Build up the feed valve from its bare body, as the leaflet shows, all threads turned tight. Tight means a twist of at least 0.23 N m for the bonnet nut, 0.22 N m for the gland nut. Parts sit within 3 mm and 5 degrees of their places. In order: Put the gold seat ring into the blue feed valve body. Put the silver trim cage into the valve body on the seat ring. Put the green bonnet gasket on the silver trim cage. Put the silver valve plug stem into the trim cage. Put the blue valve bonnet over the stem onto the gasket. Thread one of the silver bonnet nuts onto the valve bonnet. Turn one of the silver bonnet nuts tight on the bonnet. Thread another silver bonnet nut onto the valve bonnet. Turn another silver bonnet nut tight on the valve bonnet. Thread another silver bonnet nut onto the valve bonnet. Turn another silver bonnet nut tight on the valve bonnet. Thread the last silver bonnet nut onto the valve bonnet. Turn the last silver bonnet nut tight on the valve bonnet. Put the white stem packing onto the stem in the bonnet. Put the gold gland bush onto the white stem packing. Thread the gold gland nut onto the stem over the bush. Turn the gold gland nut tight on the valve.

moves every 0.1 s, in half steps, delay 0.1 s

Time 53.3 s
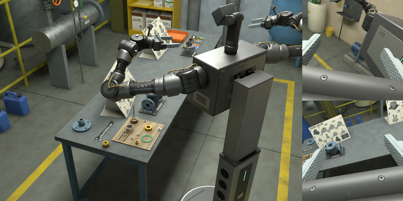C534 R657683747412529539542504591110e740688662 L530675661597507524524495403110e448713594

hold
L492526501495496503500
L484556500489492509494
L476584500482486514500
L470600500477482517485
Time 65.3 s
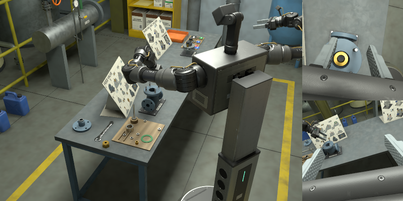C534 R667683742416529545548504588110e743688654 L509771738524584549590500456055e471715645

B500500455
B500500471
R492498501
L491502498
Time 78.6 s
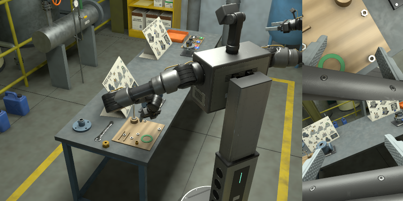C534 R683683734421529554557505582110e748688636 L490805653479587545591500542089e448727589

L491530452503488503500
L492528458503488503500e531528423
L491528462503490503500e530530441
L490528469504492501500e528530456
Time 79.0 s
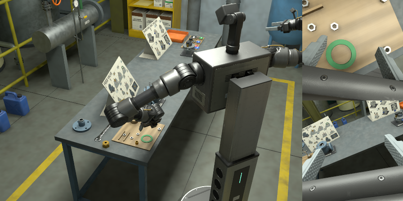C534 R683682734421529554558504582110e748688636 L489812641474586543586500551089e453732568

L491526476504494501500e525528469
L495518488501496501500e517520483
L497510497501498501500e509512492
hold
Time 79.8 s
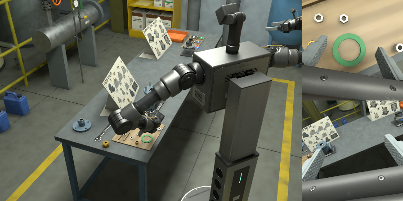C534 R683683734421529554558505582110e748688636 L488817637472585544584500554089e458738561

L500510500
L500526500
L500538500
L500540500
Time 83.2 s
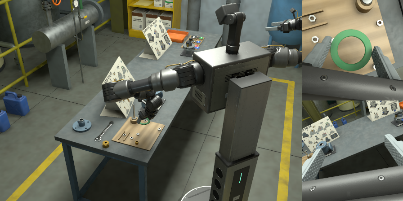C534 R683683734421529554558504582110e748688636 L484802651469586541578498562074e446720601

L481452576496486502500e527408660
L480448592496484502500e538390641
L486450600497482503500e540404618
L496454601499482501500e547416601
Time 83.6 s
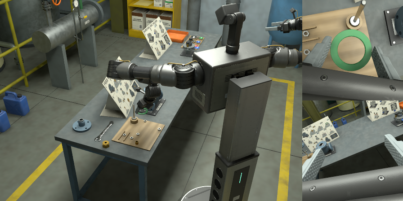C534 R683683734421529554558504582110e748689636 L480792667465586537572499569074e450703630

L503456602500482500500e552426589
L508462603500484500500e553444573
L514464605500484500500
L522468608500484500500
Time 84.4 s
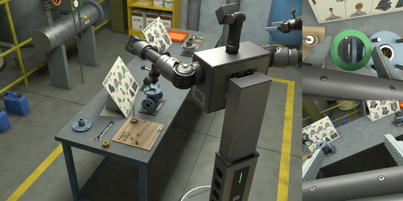C534 R683682734421529554558505582110e748688636 L487778711457586527553500585074e476682663

L548500588501490501500e581518553
L540508567501492501500
L528516544
L515518522503498500500
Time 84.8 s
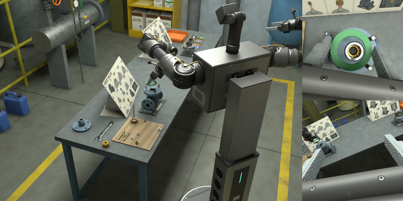C534 R683683734421529554558505582110e748688635 L496779728454586524547501588074e492685675

L507516507
L500508500500498500500
hold
L500500500500500500500
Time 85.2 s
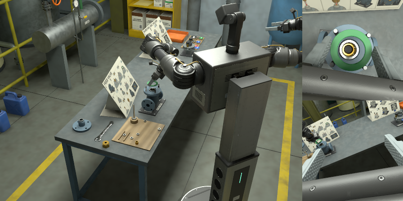C534 R683683734421529554558504582110e748688635 L497781730454586524546500589074e496688677

hold
L500504500
L500520500
L500538500
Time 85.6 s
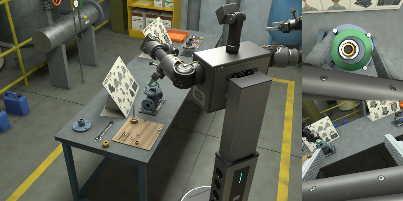C534 R683683734421529554558505582110e748688635 L497782730454586524546500589074e496688677

L501548499
L500546500
L499536499
L500522500
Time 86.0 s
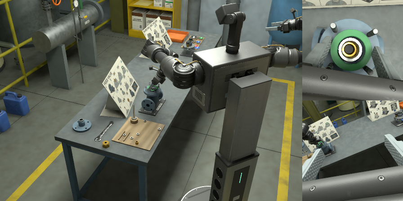C534 R683683734421529554558505582110e748688635 L497791730454586524546500589074e498695677

hold
hold
L499500499
hold
hold
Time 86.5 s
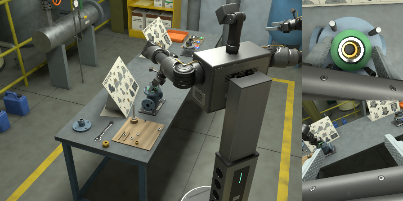C534 R683683734421529554558505582110e748688635 L497793730454586524546500589074e498697677

L500500500500500500510
L500500500500500500509
hold
hold
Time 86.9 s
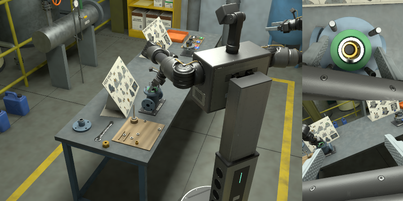C534 R683683734421529554558504582110e748688635 L497793730454586524546500589083e498697677

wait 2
L500476500
L497452495500500500492
L483444474500504500500
L467456447500510500479e439452470
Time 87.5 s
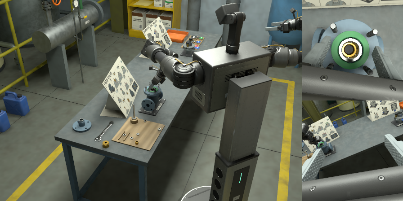C534 R683683734421529554558505582110e748688635 L497789730454586524546500589075e497693677

L451468425500514500500e419454453
L441476413500516500475e411460440
L438484407500518500500
L439490406501520501494
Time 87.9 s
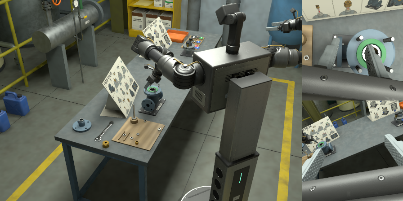C534 R683683734421529554557504582110e748689636 L489781716456585529554500584040e481684668

L442494409501520501500
L442502406500520503500e409510401
L442510409500520503500e408530384
L445520414501516501500e413552372
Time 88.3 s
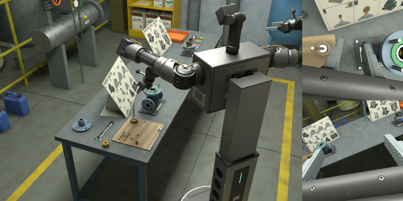C534 R683683734421529554557505582110e748689636 L476780696460584536566500575034e461682649

L456528435501512501500e435552392
L472528459501508501500
L488524484
L497518495500502500500
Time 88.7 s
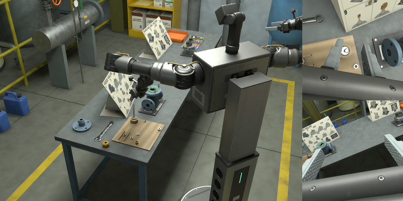C534 R682682733421529554557504582110e748688636 L467785682463583540573500568034e448691627

L500510500
hold
hold
hold
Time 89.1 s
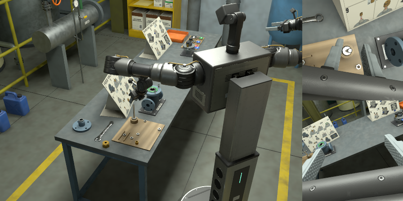C534 R683683734421529554558505582110e748688636 L466787682463583541574500568034e447694625

L501522499
L503544500
L500560500
L500562500
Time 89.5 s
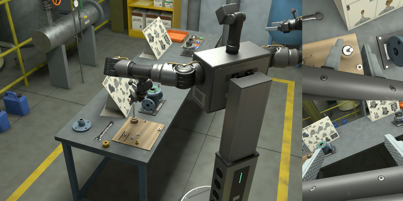C534 R683683734421529554558505582110e748688636 L466792681463584540574500568034e447697625

L499550499
L500532500
L501514499
hold
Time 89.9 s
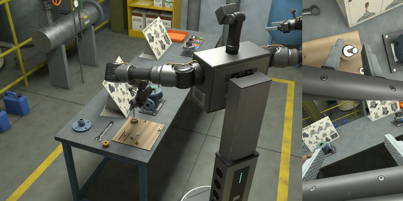C534 R683682734421529554558504582110e748688636 L466802681463583540574500568034e448705624

hold
hold
L499500501500500500466
hold
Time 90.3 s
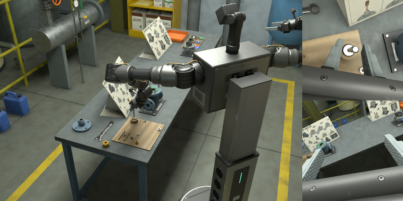C534 R683683734421529554558505582110e748688636 L466803681463583541574500568034e448705624

hold
hold
hold
hold
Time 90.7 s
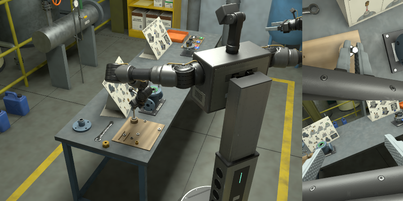C534 R683683734421529554558504582110e748688636 L466803681463583541574500568009e448705624

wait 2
L501474499e499478504
L501448501
L505420510500504500500
L512406516500508500500
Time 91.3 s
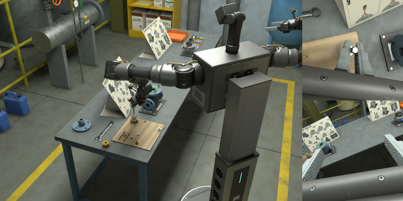C534 R683683734421529554558504582110e748688635 L467796682463584541574500567009e448701625

L522402533500510500500
L530412548500514500500e515432537
L538418560500516500500e521440545
L541426566499518501500e525448544
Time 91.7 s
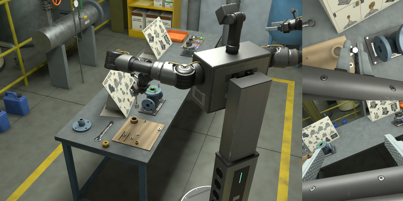C534 R683683734421529554558504582110e748688635 L471777689467584543580500560009e449688629

L546432572500520500500e527454542
L549436575500520500500e531460546
L550444576503520500500e532464545
L550452579503518500500
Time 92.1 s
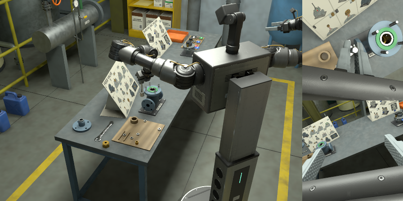C534 R683683734421529554558504582110e748688636 L481763704474584547587500549009e455678638

L555460583503518500500
L556470584501518501500
L552490580501516501500
L547510571503514500500
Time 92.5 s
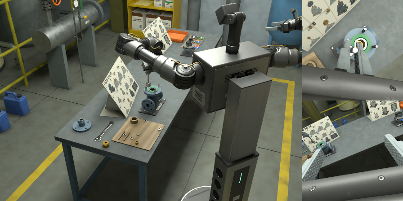C534 R683683734421529554558504582110e748688635 L492756722480584550593500537009e463674649

L533524548503510500500
L516530525500506500500
L505528507500504500500
L500518500
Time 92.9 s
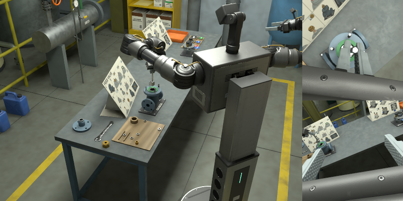C534 R683683734421529554558505582110e748688635 L498761731483584552595500531009e469678656

L500508497
hold
hold
hold
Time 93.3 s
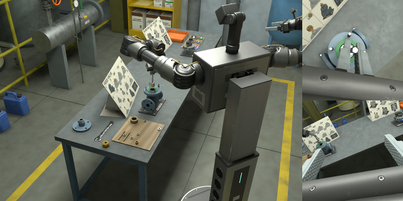C534 R683683734421529554558505582110e748688636 L498763731483583552595500530009e468680657

L499514499
L499530499
L499532499e503514505
L500526500e505510507
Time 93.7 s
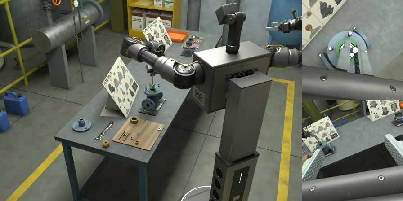C534 R683683734421529554558504582110e748688635 L498768731483584552595500530009e468682657

L500532500
L501544499
L501540499
L499526499
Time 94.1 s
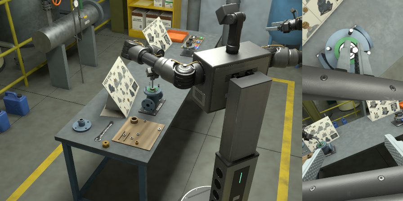C534 R683683734421529554558505582110e748688636 L499776731483584552595500530009e469687658

L499512499
hold
hold
hold
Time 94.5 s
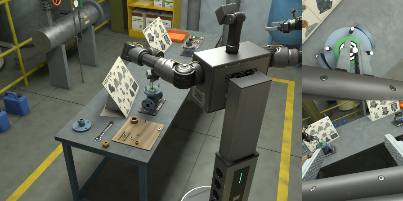C534 R683683734421529554558505582110e748688636 L498778731483583552595500530009e469690658

hold
hold
L500500500500500500515
hold
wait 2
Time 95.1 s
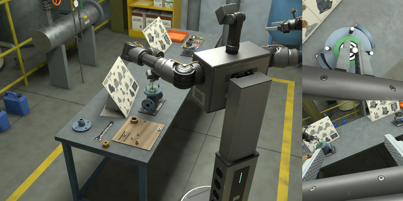C534 R683683734421529554558505582110e748688636 L498778731483583552595500530018e469690658

hold
L499500499
hold
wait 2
L500474500
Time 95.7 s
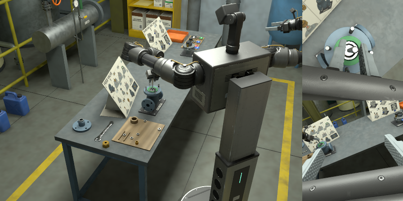C534 R683683734421529554558504582110e748688636 L498778731483583552595500530024e469690658

L500446500
L496430496
L491434486500498500503
L468452464500494500500
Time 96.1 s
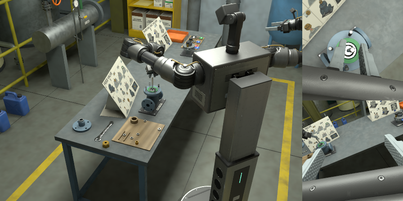C534 R683683734421529554558505582110e748688636 L498767731483583553595500530024e468684657

L445476441499492499507
L428496428499488499500e448488432
L417506424497486500506e449494428
L415514427499486501500e450504424
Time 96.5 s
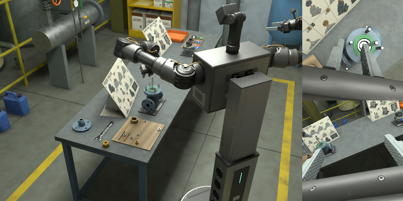C534 R683683734421529554557505582110e748688636 L486763718480584551593500537037e460679646

L415518430499486501507e451512419
L414520434500484500500e457516422
L410522436500484500507
L407526439500484500500
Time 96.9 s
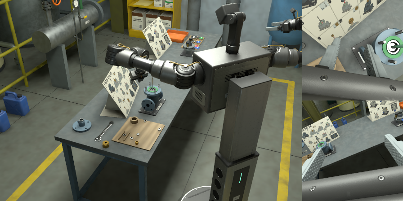C534 R683683734421529554557505582110e748688636 L468766704474584548588500547051e450681630

L404526442499482501505
L406526446499482501500
L408528450500482500503e483516434
L406530452501482501500e486518437
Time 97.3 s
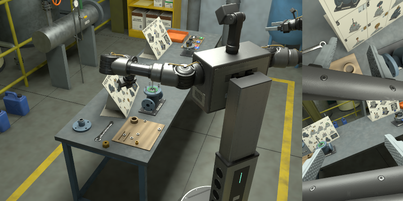C534 R683682734421529554558504582110e748688636 L448772692468584544582501558059e444686613

L402530454501482501500e488518444
L402532456501482501500e494518452
L400536459501482501500
L401536464501482501500
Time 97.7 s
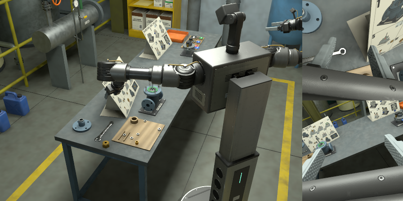C534 R683683734421529554558504582110e748688635 L427779682462583540573501568059e442689602

L402538466501482501500
L402540469503484503500
L401544473503484503500
L402546478503486503500e503522518
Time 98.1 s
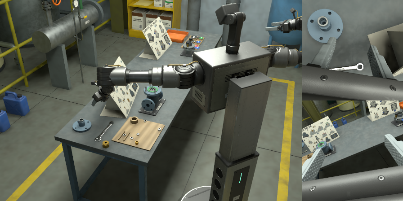C534 R683683734421529554558505582110e748688636 L406787675457583536564500576059e441694597

L405550483503486503500
L410554487502488504500
L423558491501490501500
L443552495501492501500
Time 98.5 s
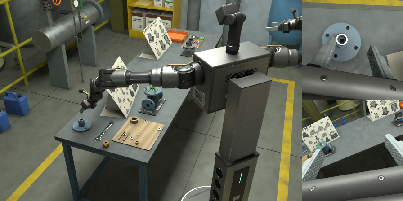C534 R683683734421529554558504582110e748689636 L387798671452581533557500582059e442701603

L466542499501494501500
L486530501501496501500
L494520500
hold
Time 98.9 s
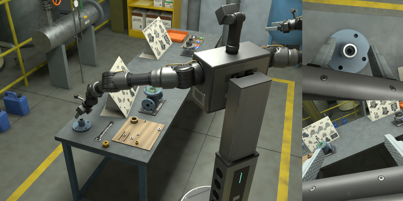C534 R683683734421529554558504582110e748689636 L380807670451581532554500584059e445710610

hold
hold
hold
L501524499
L501548499
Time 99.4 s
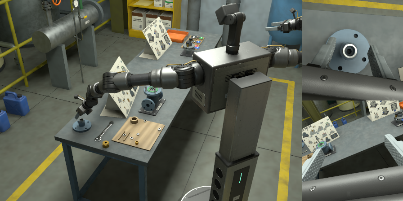C534 R683683734421529554558504582110e748689636 L380807671450581532554500584059e445711611

L501564501
L500564503
L501550501
L500532500
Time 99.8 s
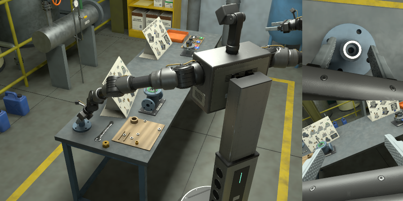C534 R683683734421529554558504582110e748689636 L380819671451581532554500584059e449722616

hold
L500504500
L500500500
hold
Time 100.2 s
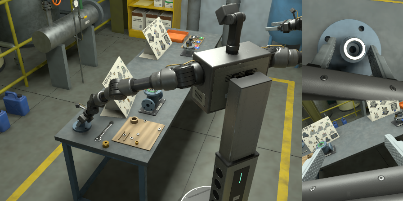C534 R683683734421529554558504582110e748689636 L380823671450581532554500584059e452726618

L500500500499500501460
L500500500499500501460
L500500500500500500460
hold
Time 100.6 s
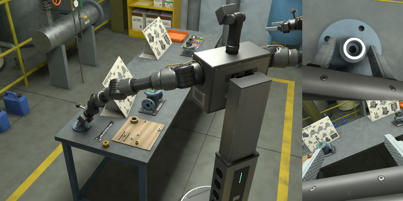C534 R683683734421529554558504582110e748689636 L380823671450581531554500584052e452726619

L500500500500500500460
L500500500500500500490
L500500500500500500490
L500500500500500500490
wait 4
L507474498
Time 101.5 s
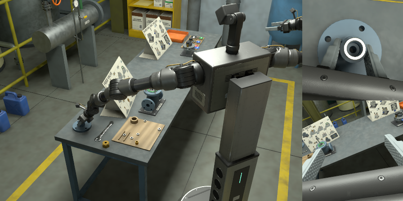C534 R683683734421529554558504582110e748689636 L380823671450581531554500584042e452726619

L518448495
L539420489501502501500
L568408483503504503500e458400420
L594402482504506501500
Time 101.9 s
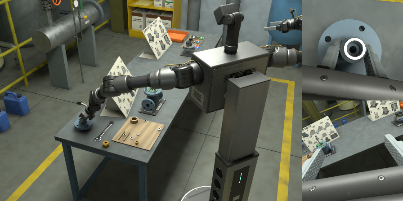C534 R681682735421530554558504582110e748689636 L385815669451581531554501584042e446716611

L598410488503506500500
L597424495503508500500
L595434501501508501500
L597434505501508501500
